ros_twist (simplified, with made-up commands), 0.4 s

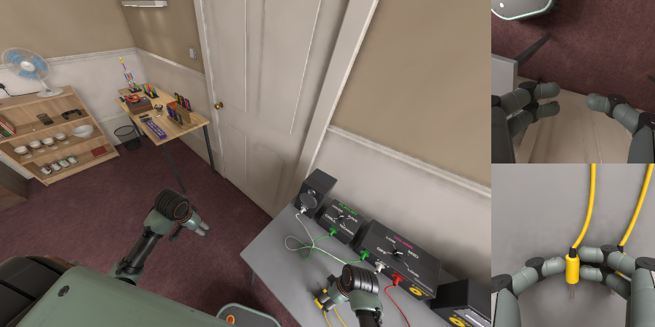R 304 -261 0, -6 5 -100, -77 63 8, 13, tips 0 -16 129, 12 13 130, -12 13 130. L 357 280 177, 16 -4 -99, 26 97 0, 27, tips 0 22 130, 12 -22 131, -12 -22 130. Base. Camera 130 22 815, 69 19 -70, 26 -96 0

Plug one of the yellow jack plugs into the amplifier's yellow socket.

right_twist: {linear: {x: 0.006, y: -0.004, z: -0.001}, angular: {x: -0.07, y: -0.09, z: 0.00}}
right_gripper: {position: 0.000}
right_thumb: {thumb_x: 0.000, thumb_y: 0.030, thumb_z: -0.020}
right_index: {index_x: 0.000, index_y: -0.021, index_z: -0.015}
right_middle: {middle_x: 0.000, middle_y: -0.022, middle_z: -0.015}
left_twist: {linear: {x: 0.000, y: 0.000, z: 0.000}, angular: {x: 0.00, y: 0.00, z: 0.00}}
left_gripper: {position: 0.027}
left_thumb: {thumb_x: 0.000, thumb_y: 0.000, thumb_z: 0.000}
left_index: {index_x: 0.000, index_y: 0.000, index_z: 0.000}
left_middle: {middle_x: 0.000, middle_y: 0.000, middle_z: 0.000}
cmd_vel: {linear: {x: 0.000, y: 0.000}, angular: {z: 0.000}}
